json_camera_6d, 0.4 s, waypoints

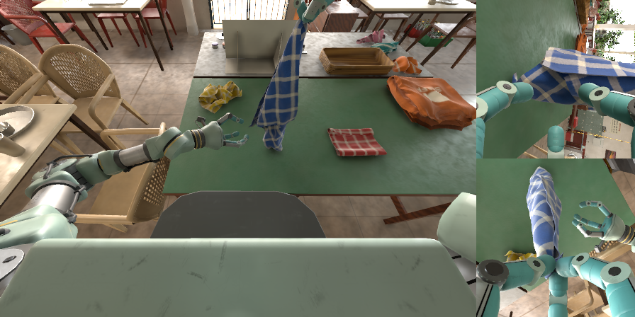R 140 -289 318, -17 48 86, -93 20 -30, 0, tips 0 -9 143, 6 5 141, -5 6 141. L 8 -100 579, 83 -24 51, -2 -91 -40, 51, tips 0 33 146, 29 -16 147, -29 -16 147. Base. Head 0 58. Camera 1389, 0 -53 -85
{"right": {"position": [0.140, -0.289, 0.318], "rotation": [0.315, 0.856, -0.410, -0.934, 0.201, -0.297], "gripper": 0.000, "thumb": [0.000, -0.009, 0.143], "index": [0.006, 0.005, 0.141], "middle": [-0.005, 0.006, 0.141]}, "left": {"position": [0.008, -0.100, 0.579], "rotation": [-0.564, -0.324, 0.760, -0.018, -0.915, -0.403], "gripper": 0.051, "thumb": [0.000, 0.033, 0.146], "index": [0.029, -0.016, 0.147], "middle": [-0.029, -0.016, 0.147]}, "base": [0.000, 0.000, 0.000], "head": [-0.001, 1.012]}

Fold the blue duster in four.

{"right": {"position": [0.140, -0.289, 0.319], "rotation": [0.314, 0.856, -0.410, -0.934, 0.201, -0.296], "gripper": 0.022, "thumb": [0.000, 0.014, 0.127], "index": [-0.018, -0.011, 0.120], "middle": [0.019, -0.011, 0.119]}, "left": {"position": [0.007, -0.100, 0.579], "rotation": [-0.564, -0.323, 0.760, -0.019, -0.915, -0.403], "gripper": 0.052, "thumb": [0.000, 0.033, 0.147], "index": [0.030, -0.017, 0.147], "middle": [-0.029, -0.017, 0.147]}, "base": [0.000, 0.000, 0.000], "head": [-0.003, 1.010]}
